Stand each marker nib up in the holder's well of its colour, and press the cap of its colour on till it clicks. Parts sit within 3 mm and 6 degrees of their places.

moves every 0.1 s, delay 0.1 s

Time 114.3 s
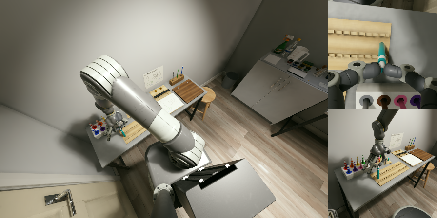C558 R411705333506598479423491437003t500485658i530605671m500512660r470612668e456558313

R491460518502494501500i500492504r500497502
R486458525503492502500i500494503r500494504e511486493
R484460528504490502500i500496502r500493504
R482462530504489503500i500497502r500496503
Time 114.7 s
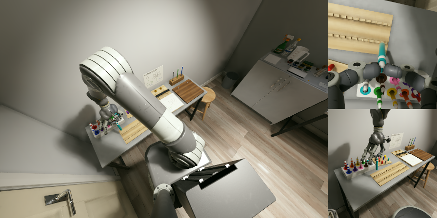C558 R405687343505599485432492427003t500485658i530597675m500512660r470606671e461551311

R481464533504488503500r500497502
R480467536505487503500
R479473536505487504500i500499500r500501499
R479490537505487504500
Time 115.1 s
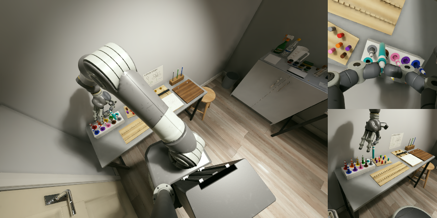C558 R396672358502600492448494415003t500485658i530595676m500512660r470603673e463551314

R479508538505487504500r500500499
R482528531504489503500r500498501e484526516
R487541523504492503500r500496502
R491544515503495502500r500495503
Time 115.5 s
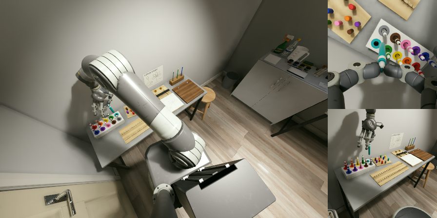C558 R388682372498600498463497407003t500485658i530595676m500512660r470603673e457562321

R494539511502496502500
R496528506
R498516503501499502500
R500508502
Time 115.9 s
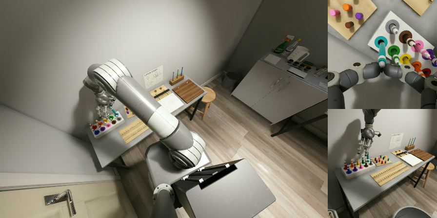C558 R386694376497600499467498406003t500485658i530595676m500512660r470599675e453570326

R501505501501500500500
R500503500501500500500
hold
hold
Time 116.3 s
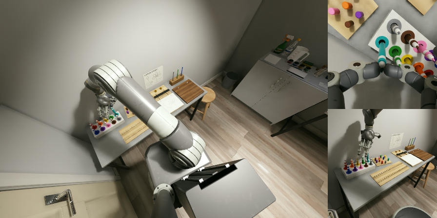C558 R386696376496600500467499406003t500485658i530595676m500512660r470599675e453571326

hold
R501505500
R501510500501501501500
R501513500
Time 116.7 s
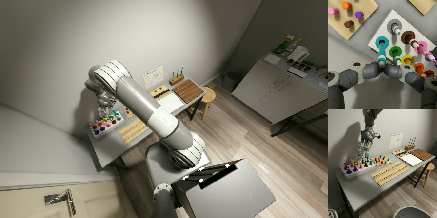C558 R386698376496600501466500406003t500485658i530595676m500512660r470599675e453571326

R500513500
R500517500
R500520500
R500519500
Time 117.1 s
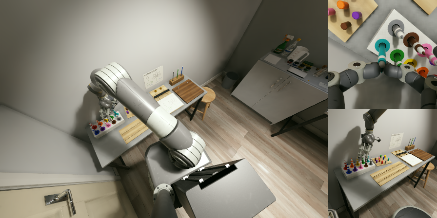C558 R386706376496600501466500406003t500485658i530595676m500512660r470599675e451576328

R500514500t500504498m500493497
R500507499t500501499m500498499
R500503499t500499500m500501500
Rt500498500m500502500
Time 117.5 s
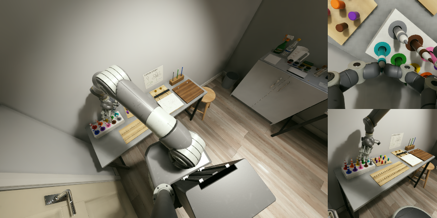C558 R386710376496600501466500406004t500485658i530595676m500512660r470599675e450578328

Rt500497500m500503500
Rt500498500i500512494r500511494
Ri500520489r500518488
R501498500i500520488r500517488
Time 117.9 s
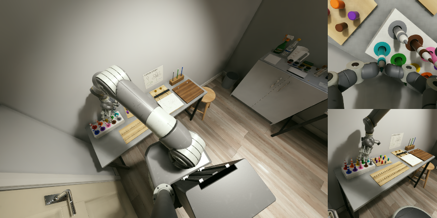C558 R386710376495600501466500406009t500483658i530605671m500515660r470608670e450578328

R501492500i500516489r500513490
R501483501i500511491r500510492
R507473503500502500500i500508494e506482493
R515467506500504500500r500504496
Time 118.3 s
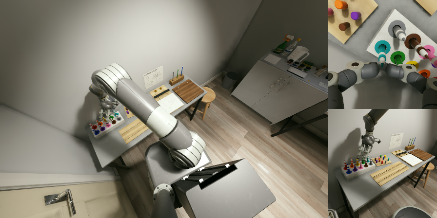C558 R388703376495600502465500406009t500483658i530622659m500515660r470622659e452573327

R526471510499507500500
R535480514498509500500i500501499
R537490515498510500500
R535497514498510500500
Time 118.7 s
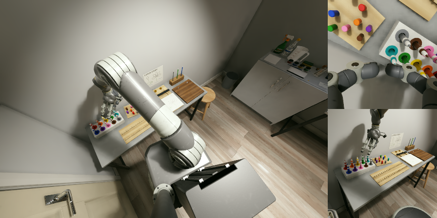C558 R401693382495600501454498411009t500483658i530624657m500515660r470624657e460563327

R527500510498507500500
R518500507499504500500
R508500503500502499500
R502500501500501499500
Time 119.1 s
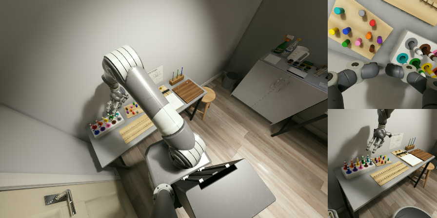C558 R410693385495600499447497415009t500483658i530625657m500515660r470624657e465561330

hold
R501500500
Rm500501501
Rt500491509m500509508
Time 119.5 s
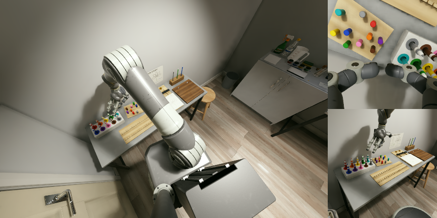C558 R410693385495600499447497415009t500483658i530625657m500515660r470624657e465561330

Rt500471519m500532519
Rt500443521m500551519
Rt500437510m500558509
Rm500540500
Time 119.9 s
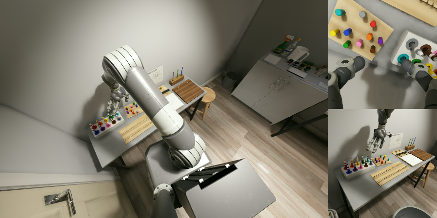C558 R410693385495600499447497415107t500434681i530625657m500565682r470624657e465561330

Rm500526496
Rt500488496
Rt500493498
Rt500500499m500496500
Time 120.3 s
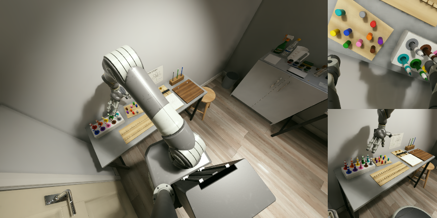C558 R410693385495600499447497415152t500409676i530625657m500590678r470624657e465561330

R501500501500501500500t500511499m500488500
R503500503500502500500m500488500
R504500504500502500500t500510499m500489499
R505500504499502500500t500508499m500489499
